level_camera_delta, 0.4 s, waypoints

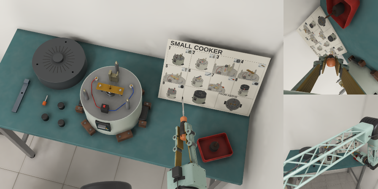R 169 1236 441, 3 18 98, -69 71 -11, 32. Base. Camera 2141, 0 90 44, 100 0 0

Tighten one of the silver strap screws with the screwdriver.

R488438507490473450469
